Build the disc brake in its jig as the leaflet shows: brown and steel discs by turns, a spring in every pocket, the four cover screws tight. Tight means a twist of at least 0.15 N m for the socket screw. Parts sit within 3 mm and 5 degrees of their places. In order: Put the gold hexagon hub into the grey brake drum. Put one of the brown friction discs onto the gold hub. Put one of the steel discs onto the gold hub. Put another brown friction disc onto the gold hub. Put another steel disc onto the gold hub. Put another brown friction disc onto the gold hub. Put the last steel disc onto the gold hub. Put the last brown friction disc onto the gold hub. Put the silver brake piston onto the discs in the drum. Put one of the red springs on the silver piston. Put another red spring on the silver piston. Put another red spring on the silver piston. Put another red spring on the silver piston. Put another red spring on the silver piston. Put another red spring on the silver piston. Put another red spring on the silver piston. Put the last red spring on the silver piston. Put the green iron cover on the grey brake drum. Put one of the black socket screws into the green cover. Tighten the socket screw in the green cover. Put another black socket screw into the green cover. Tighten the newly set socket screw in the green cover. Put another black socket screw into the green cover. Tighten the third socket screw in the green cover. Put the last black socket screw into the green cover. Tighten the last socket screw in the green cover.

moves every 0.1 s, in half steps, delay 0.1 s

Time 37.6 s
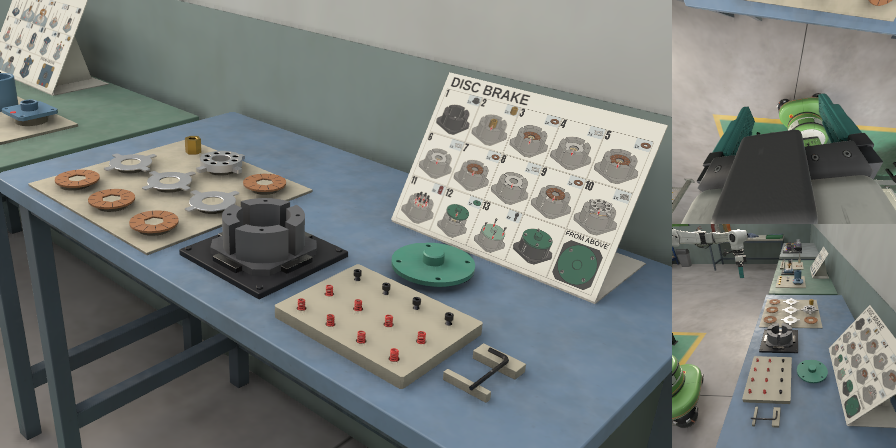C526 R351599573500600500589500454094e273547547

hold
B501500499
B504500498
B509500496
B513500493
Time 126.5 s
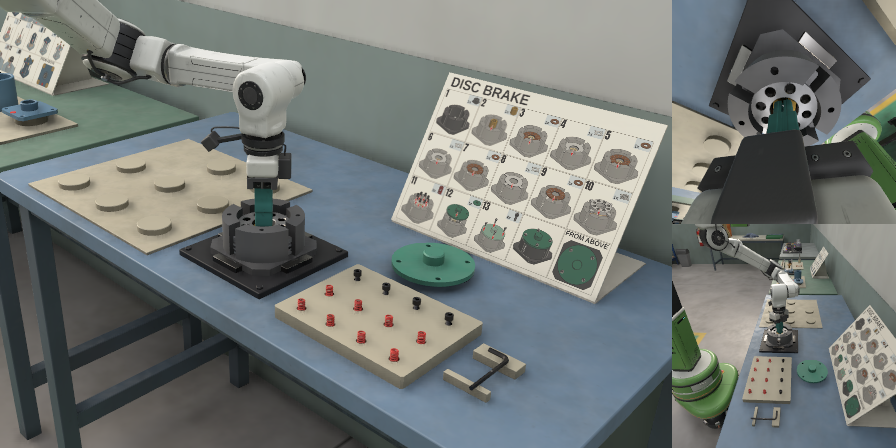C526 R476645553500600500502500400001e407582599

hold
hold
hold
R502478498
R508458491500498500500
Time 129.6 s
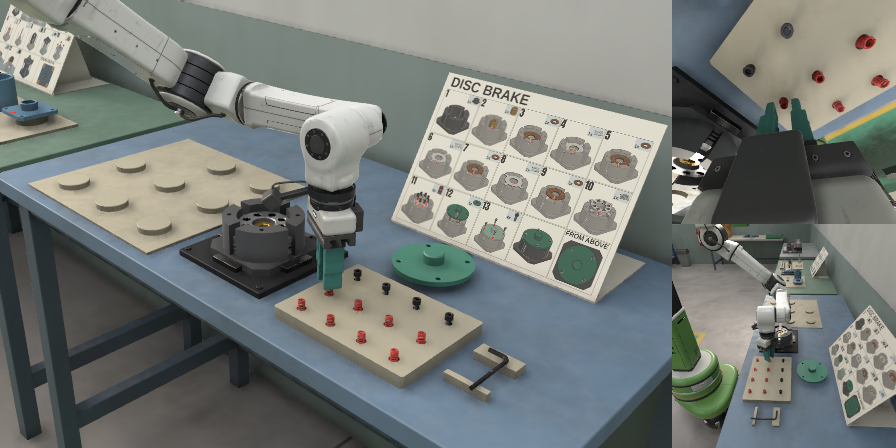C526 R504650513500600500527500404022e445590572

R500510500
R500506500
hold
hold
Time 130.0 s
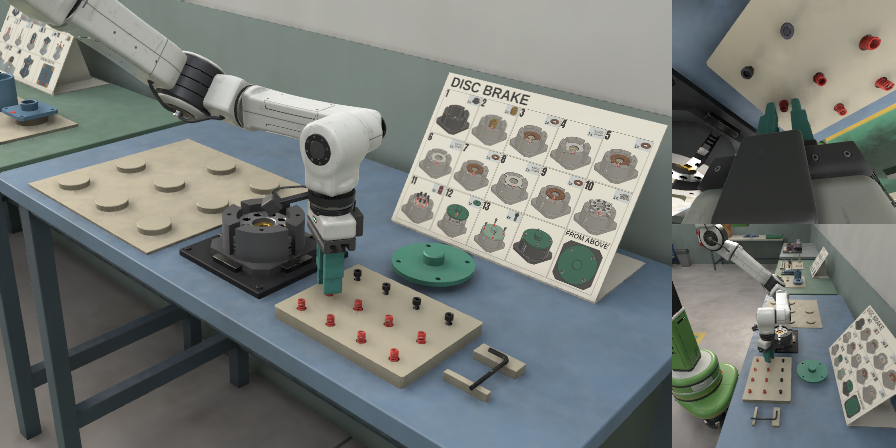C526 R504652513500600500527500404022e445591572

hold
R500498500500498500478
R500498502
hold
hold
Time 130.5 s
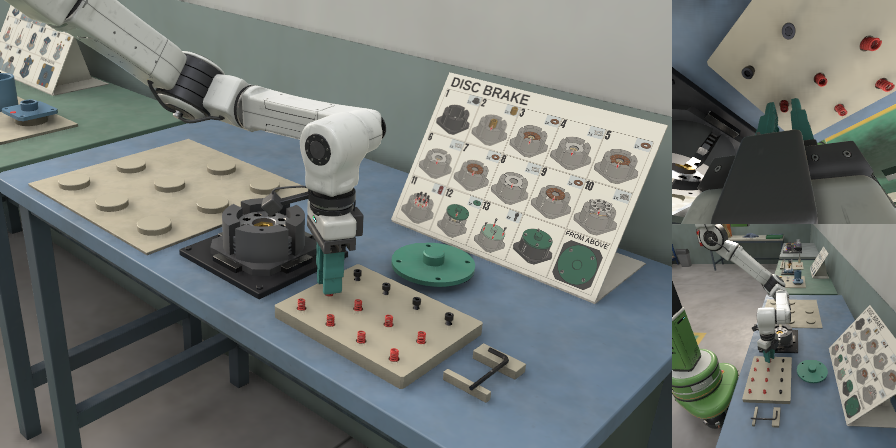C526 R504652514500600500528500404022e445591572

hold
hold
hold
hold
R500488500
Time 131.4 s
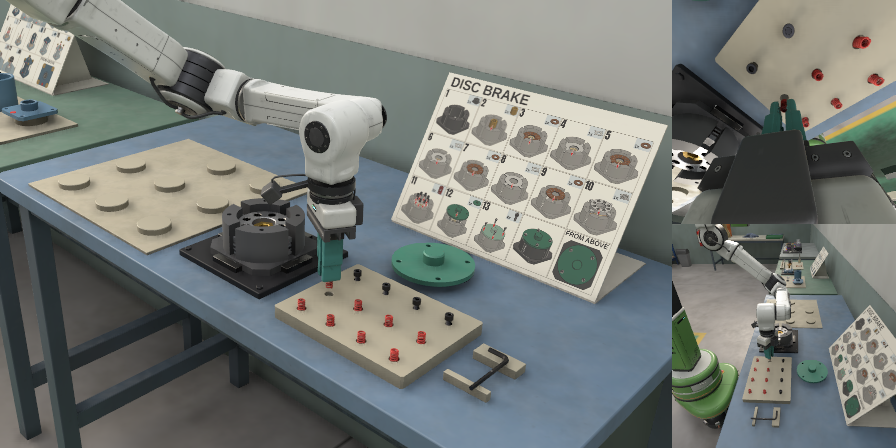C526 R503646514500600500528500404010e446588574

R450430552e462476556
R436452566e448464574
R426472574e432466575
R421488580e411482566
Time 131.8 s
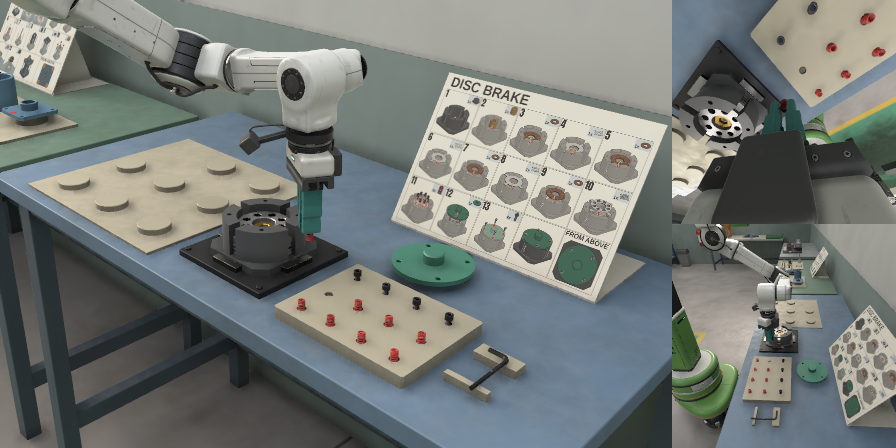C526 R494631524501600500528500404010e439582586

R421498580e397492557
R423504580500502502500e394492548
R426510576e391490542
R439516560
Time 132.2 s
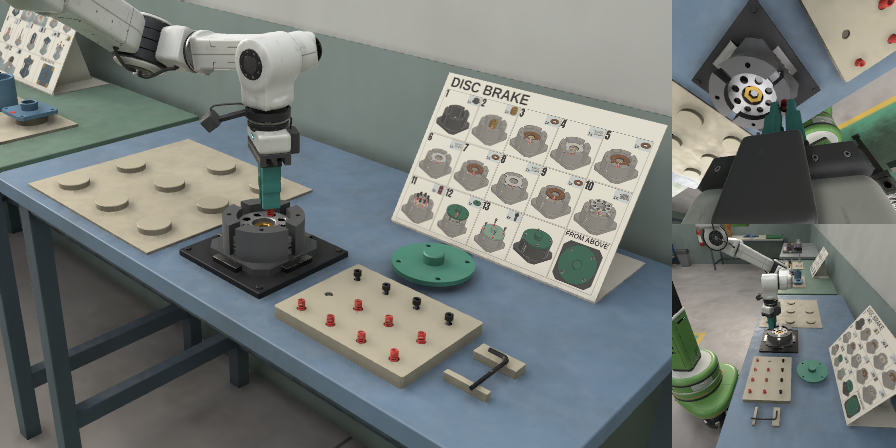C526 R478630541501600500528500404010e418579598

R463522536
R485522516
R495514505
R498504502
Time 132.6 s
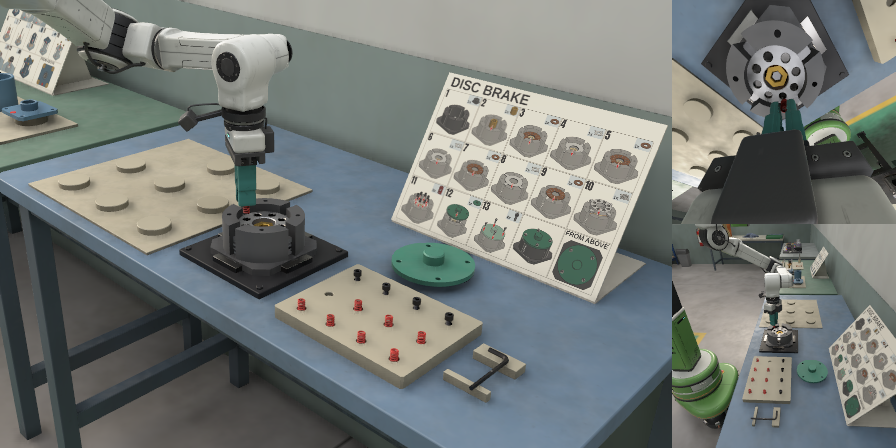C526 R469634549500600500527500404010e404579602

hold
hold
hold
R500510500
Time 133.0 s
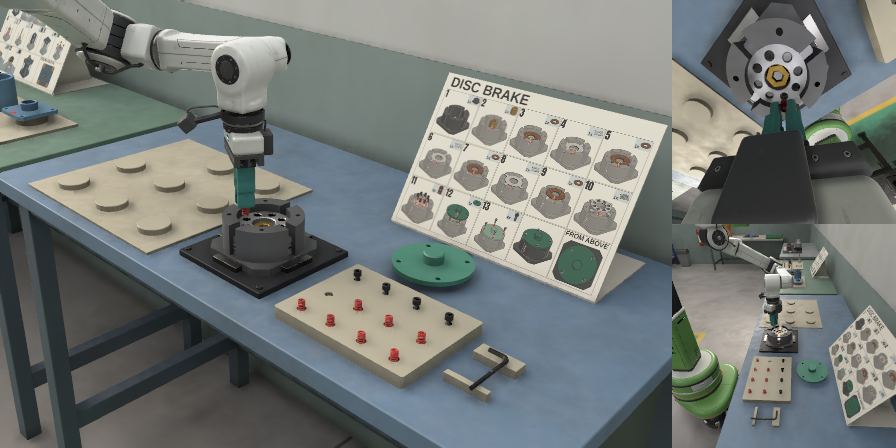C526 R468634550500600500527500404010e404579602

R500520500
R500522500
R500518500
R498514500
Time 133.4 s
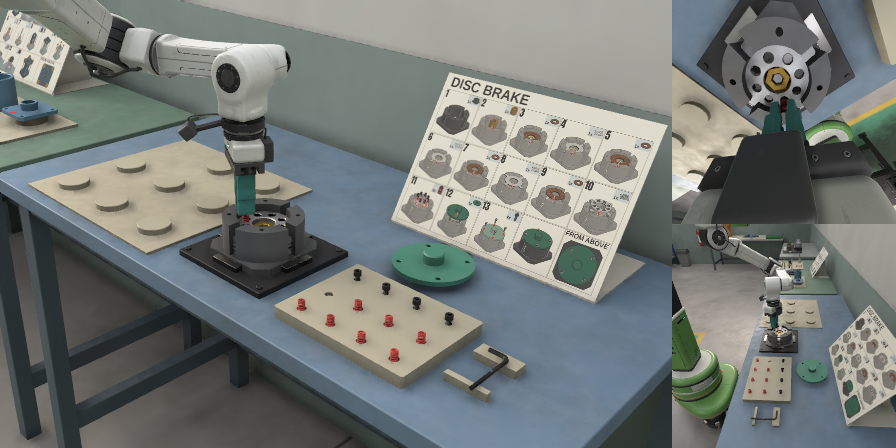C526 R468638550500600500527500404010e403580601

R498512498
hold
hold
hold
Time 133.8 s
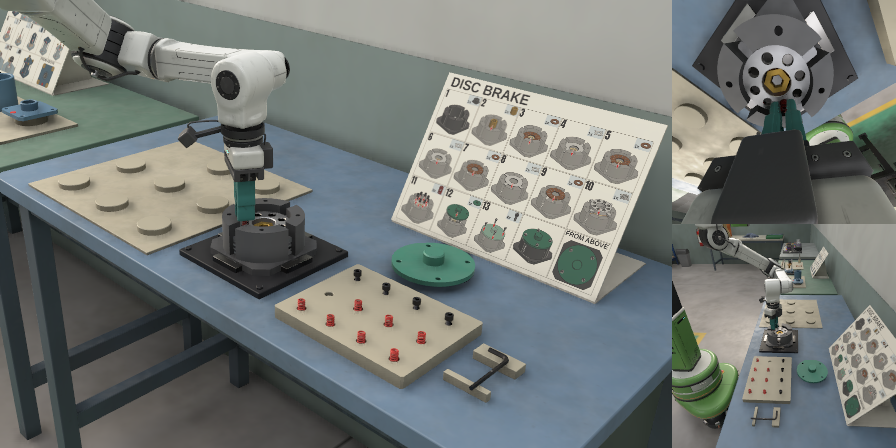C526 R468640550500600500527500404010e403581600

R500500500500500500514
R500500500500500500512
hold
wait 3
R503490492
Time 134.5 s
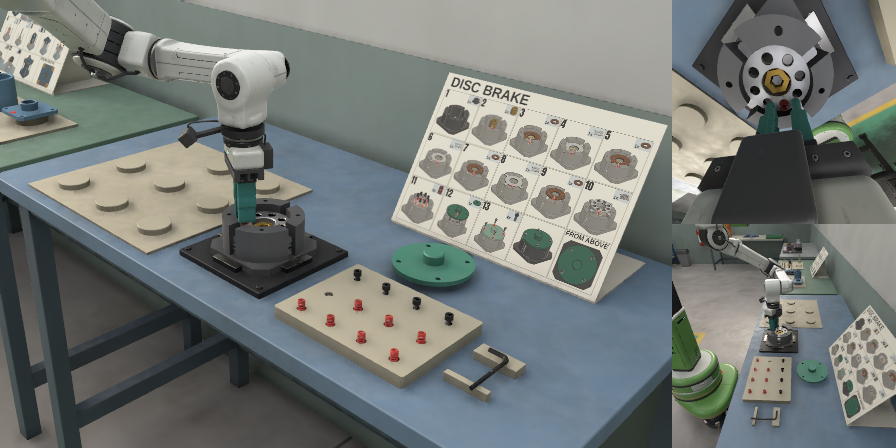C526 R468640550500600500527500404022e403581600

R509478481
R522472457
R537478429e581510476
R549486407e602516461
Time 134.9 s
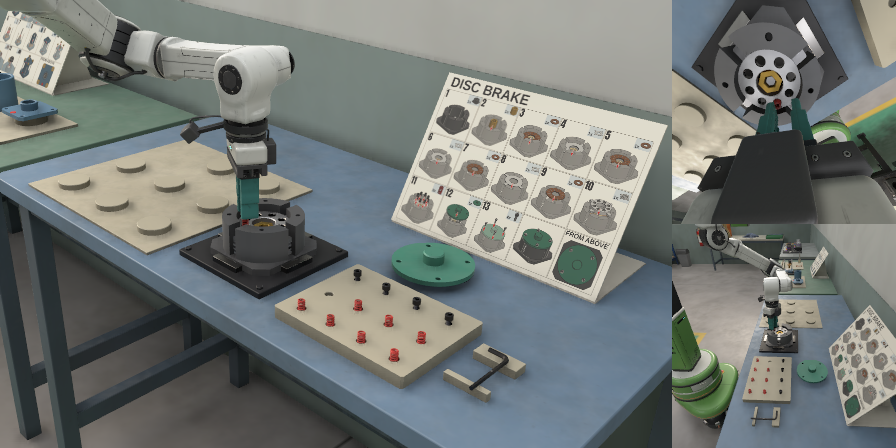C526 R471637545500600500527500404022e408582599

R552492399e605520447
R552498399e598520438
R552506401e593516433
R551518403e583516431
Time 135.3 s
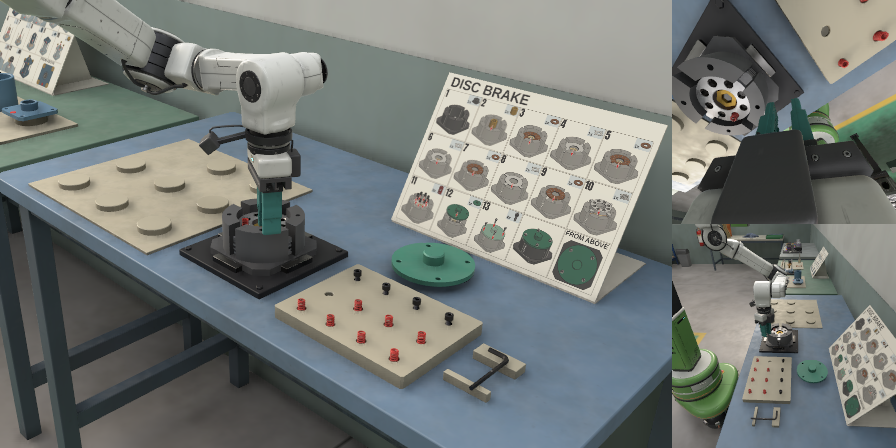C526 R481635525500600500527500404022e430585589

R549532407e572518427
R540550424e548520435
R527564450e520522453
R515562474e503520472
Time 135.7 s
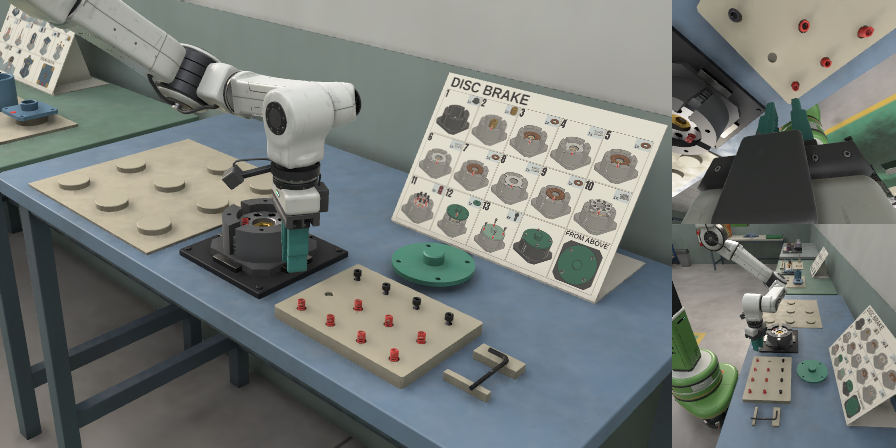C526 R491641506499600500527501404022e445589574

R506544491
R502524498
R500512502
R500506502
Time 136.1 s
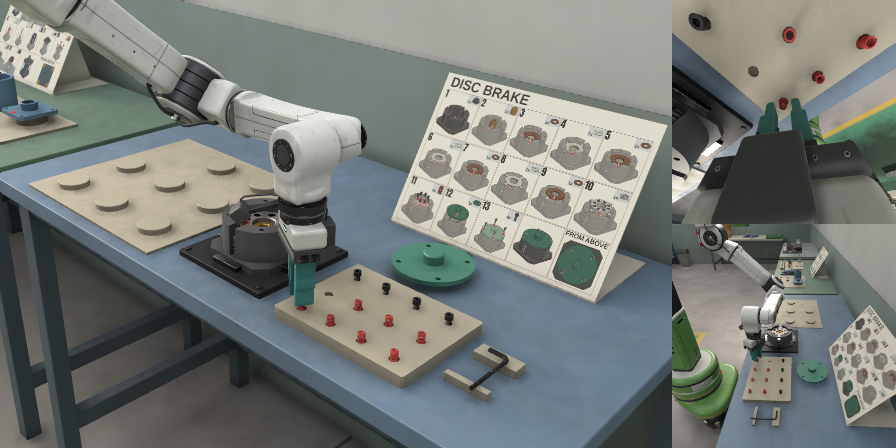C526 R493651503500600500527500404022e445592570

hold
hold
R500500500
hold
hold
R500500500500500500478
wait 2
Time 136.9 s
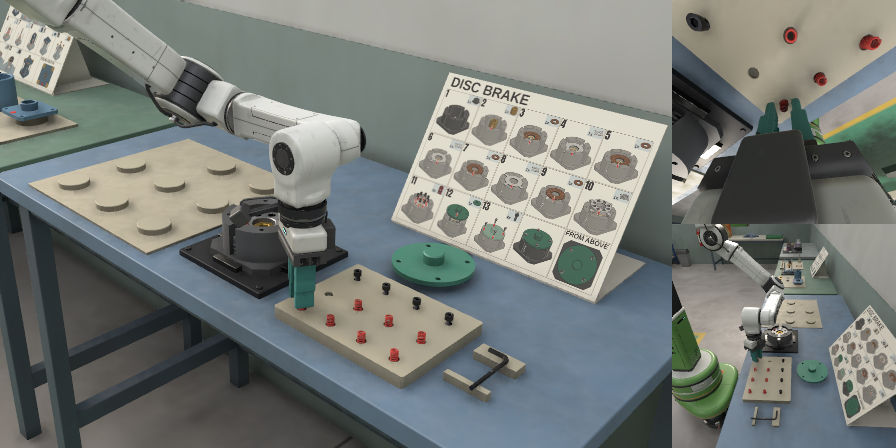C526 R493652503500600500527500404022e445592570

R500500500
hold
hold
R500490500
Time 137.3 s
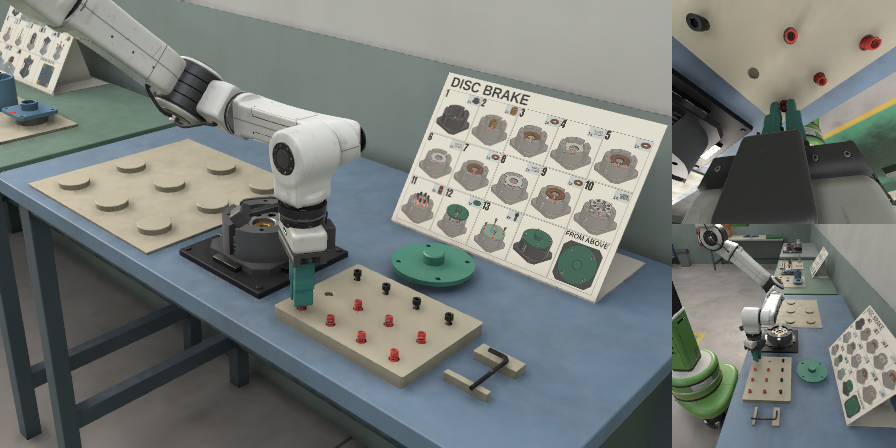C526 R493652503500600500527500404010e445592570

R500470500
R497444506
R491422517
R484416536e499464540
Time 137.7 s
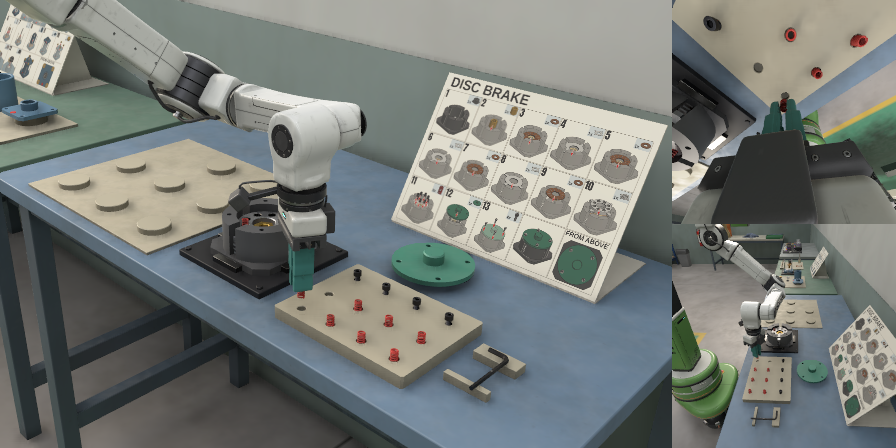C526 R493644504500600500527500404010e445591571

R472426558e491444565
R462448577e466450577
R456470590e438470574
R453488595e419482569
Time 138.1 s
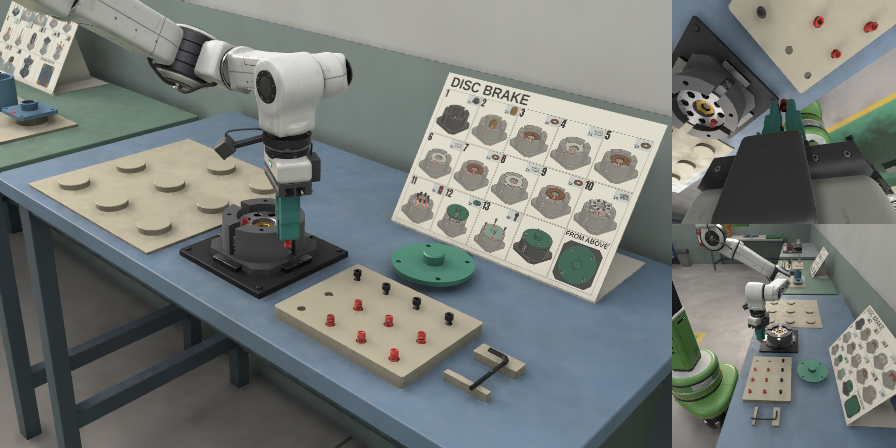C526 R487630517501600500527500404010e442582583

R453498597
R453504593
R456508590
R465514573
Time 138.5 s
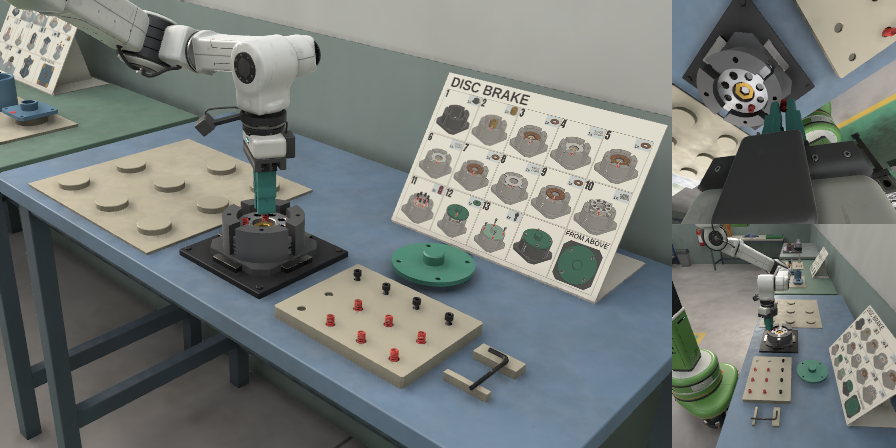C526 R477630537500600500527500404010e423579597

R478522543
R491522517
R497512504
R500504502
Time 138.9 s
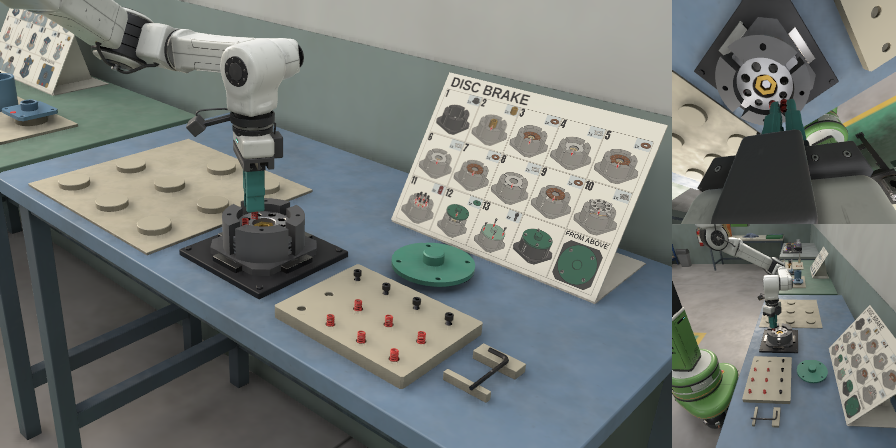C526 R473634545500600500527500404010e412578601

hold
hold
hold
R502508500
R502518498e500502498
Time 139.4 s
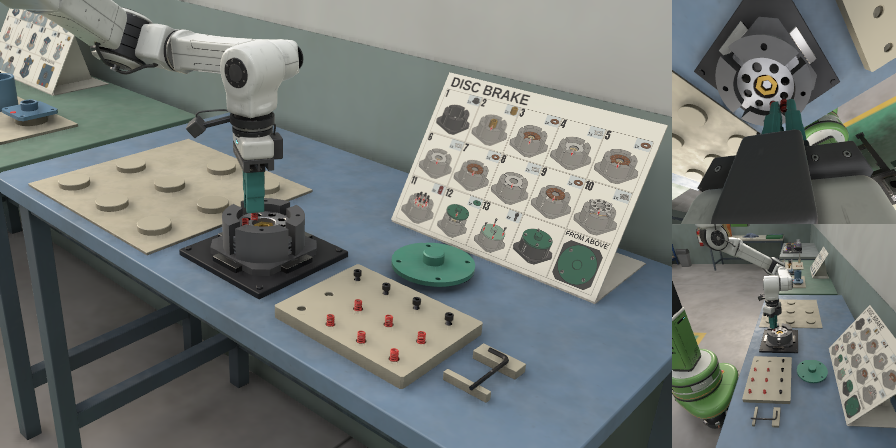C526 R473635545500600500527500404010e411578601

R500522498e500502498
R500520500
R500514500
R500510500
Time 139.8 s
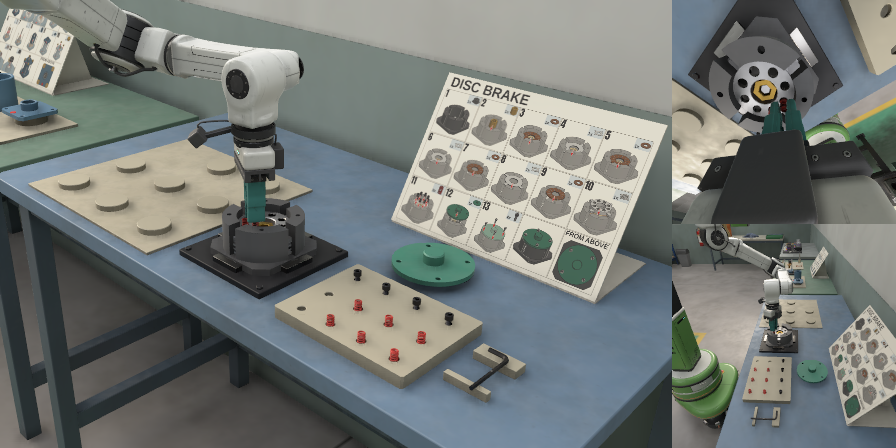C526 R473639545500600500527500404010e411579600

R500506500
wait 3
R500500500500500500515
R500500500500500500512
hold
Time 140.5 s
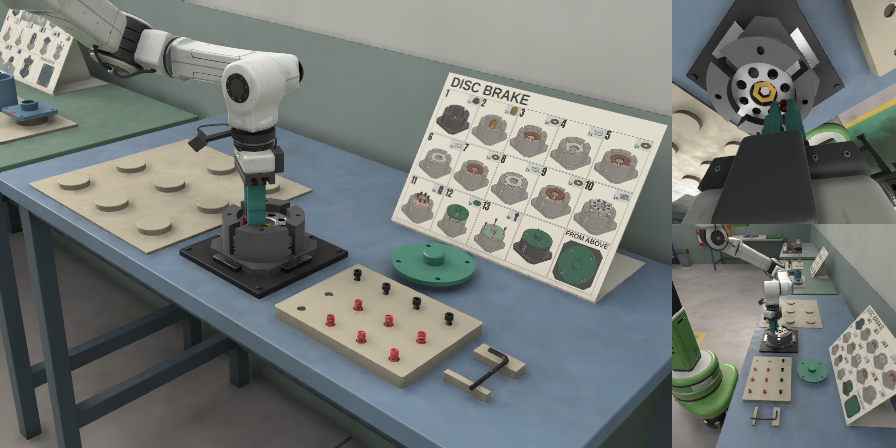C526 R473640545500600500527500404010e411580600

hold
hold
hold
R505492495
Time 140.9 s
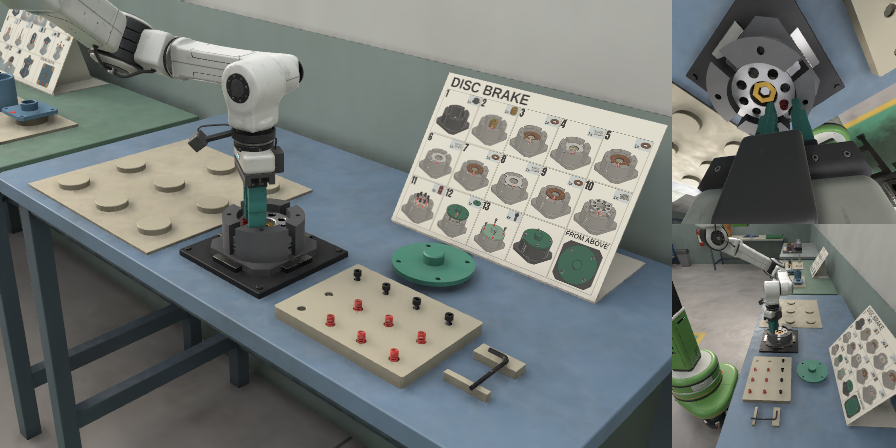C526 R473640545500600500527500404022e411580600

R513478486
R530474469
R552478448
R567486432
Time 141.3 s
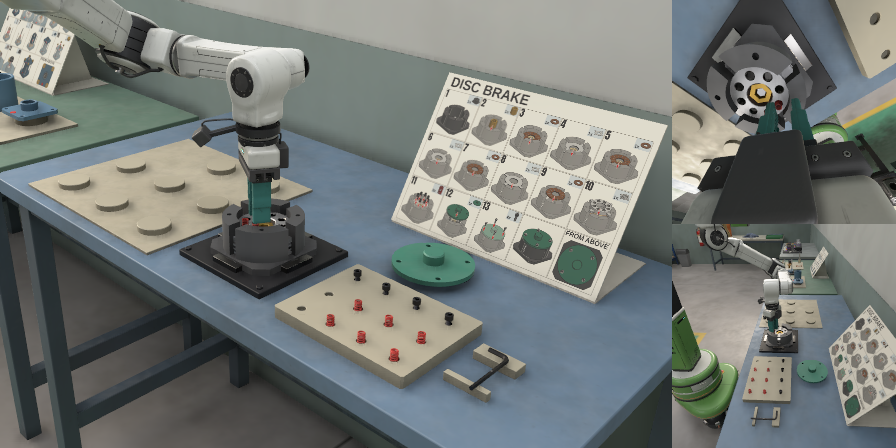C526 R476637542500600500527500404022e416579599

R572492425e600502452
R572496423e596498448
R574498424e590500441
R572504425e582500435
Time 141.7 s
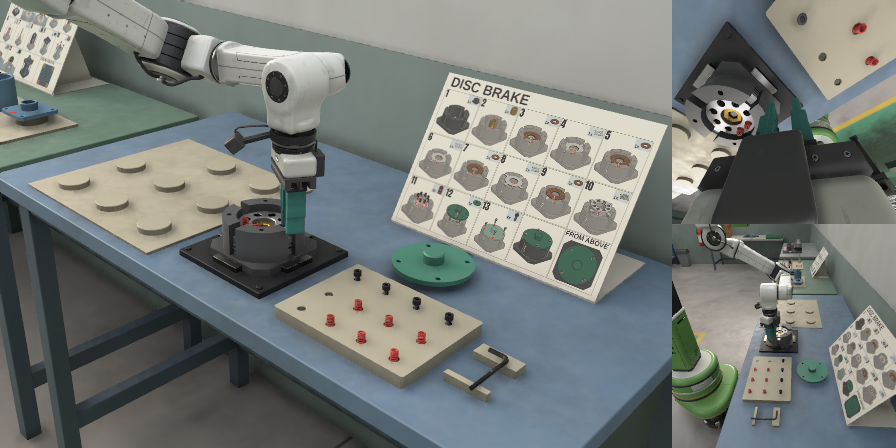C526 R491635527499600500527500404022e436580589

R572510425e576496434
R571522429e569498431
R569538433e557504429
R554552447e539510438
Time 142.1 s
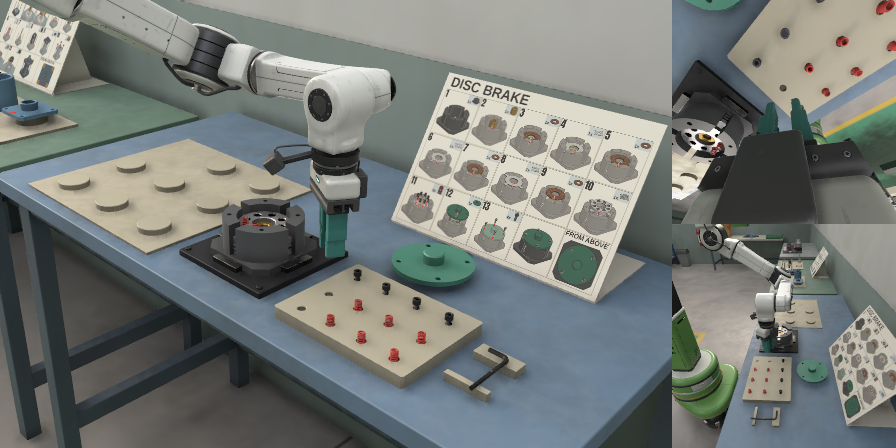C526 R506637511499600500527500404022e453580574

R534560465
R517554485
R505538495
R502522500
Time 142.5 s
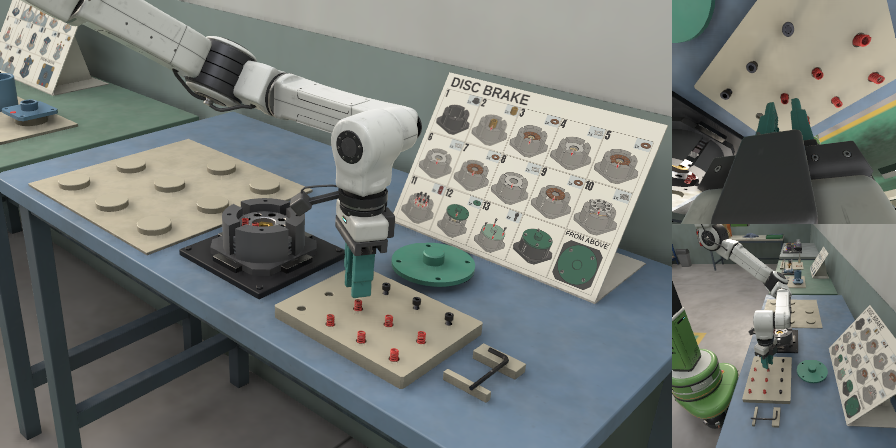C526 R514649503499600500527500404022e459583564

R500512500
R500506502
hold
hold
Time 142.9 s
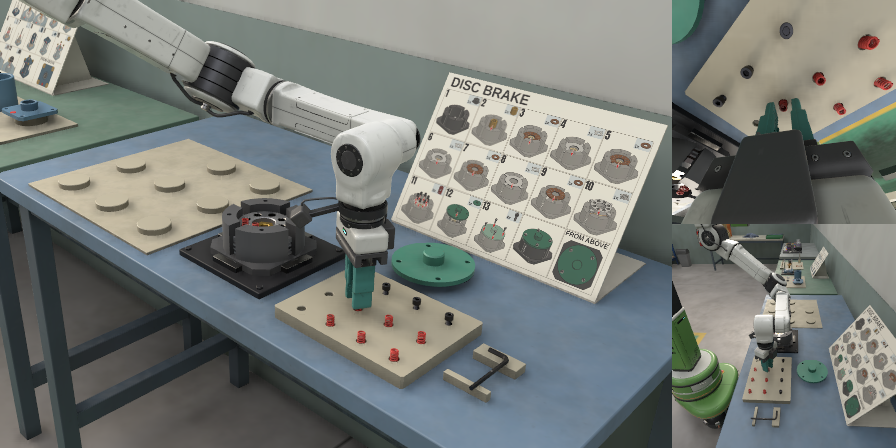C526 R515652503500600500527500404022e458584563

R500500500
hold
hold
hold
R500500500500500500478
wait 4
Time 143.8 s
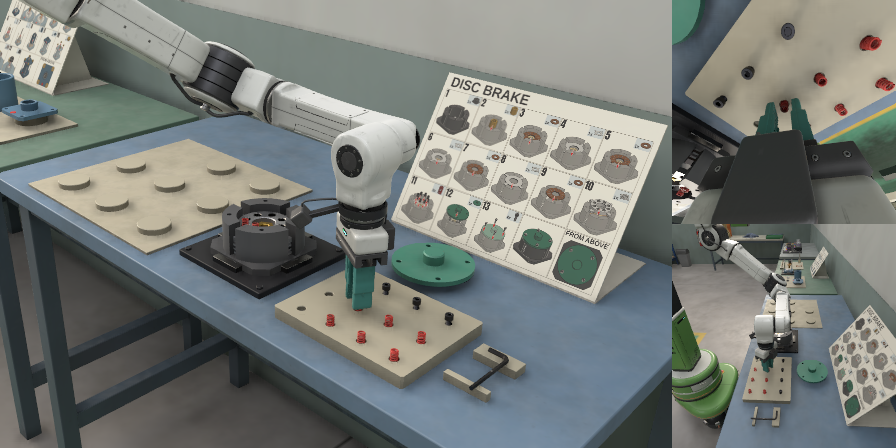C526 R515652503500600500527500404019e458584563

hold
hold
hold
R500488500
R500470500
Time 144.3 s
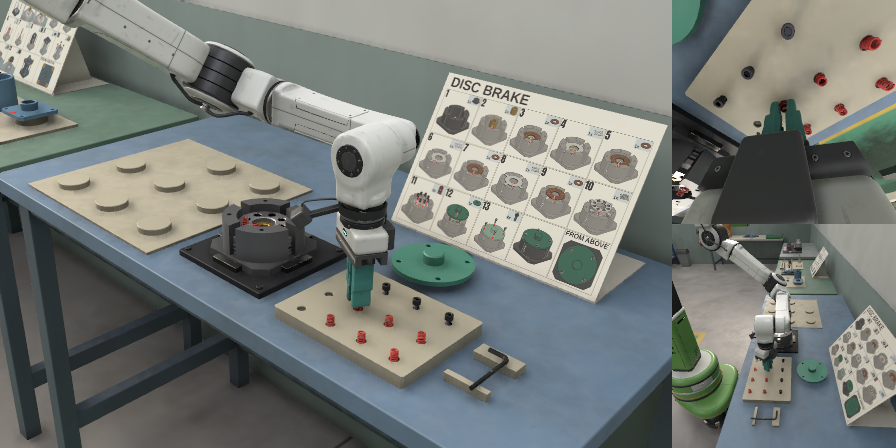C526 R515652503500600500527500404010e458584563

R495446505
R485426516e500472533
R470422533e487472551
R452432553e467480563
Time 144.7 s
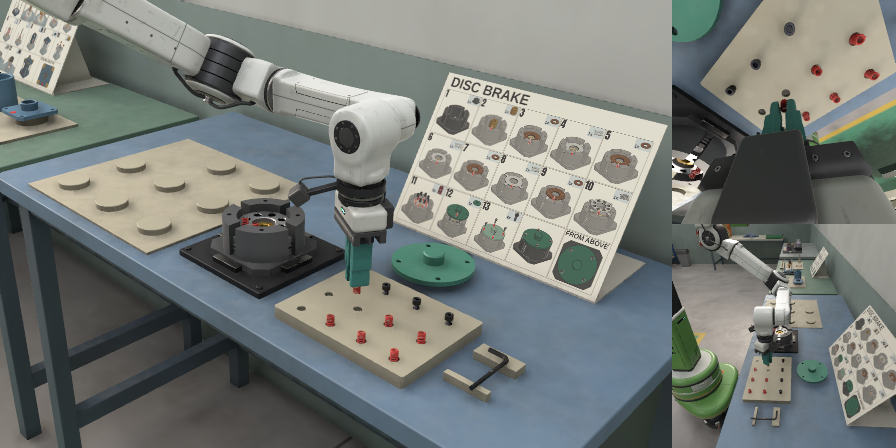C526 R513642505500600500527500404010e458581567

R440452567e449490570
R434468576e435496572
R431482579e425502568
R429490579e418502565
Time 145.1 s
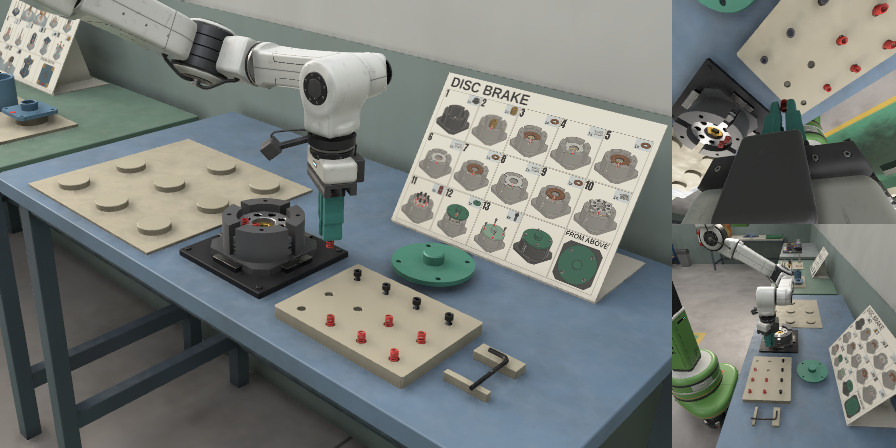C526 R502631518501600500527500404010e448578581

R429496579e412502560
R429500579e407498557
R429502581e404496552
R429502581e398492547
